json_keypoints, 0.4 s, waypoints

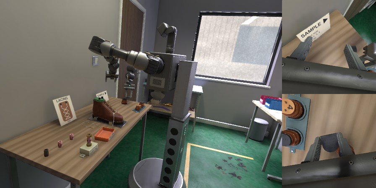R 446 -59 104, -19 28 -94, 81 58 1, 38. L 578 72 257, 52 -43 -74, -64 -77 0, 76. Base. Camera -401 1191 544, 47 -84 -26, -85 -51 9
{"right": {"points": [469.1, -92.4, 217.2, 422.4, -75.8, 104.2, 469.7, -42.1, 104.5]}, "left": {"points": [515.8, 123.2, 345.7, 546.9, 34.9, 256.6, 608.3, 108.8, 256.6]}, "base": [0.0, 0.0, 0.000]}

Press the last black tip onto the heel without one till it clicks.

{"right": {"points": [428.2, -68.0, 212.0, 380.6, -70.8, 99.2, 402.7, -27.7, 99.3]}, "left": {"points": [515.9, 122.9, 345.8, 546.7, 34.6, 256.5, 608.4, 108.2, 256.7]}}
